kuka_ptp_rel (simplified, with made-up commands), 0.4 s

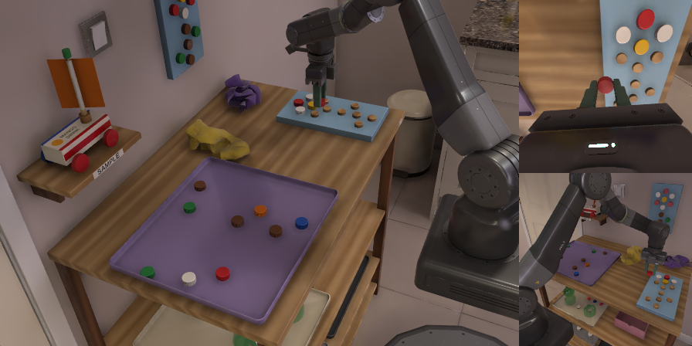R joints 26 50 68 0 63 -29, 566 -315 945, -1 0 -100, 5 -100 0, 29. Torso joints 482. Base. Camera 60 966 1750, 39 -69 -61, -89 -45 -6

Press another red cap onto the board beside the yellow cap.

PTP_REL {A1 5.80, A2 8.37, A3 -16.05, A4 -0.01, A5 7.65, A6 -5.82}
GRIP(0.2)
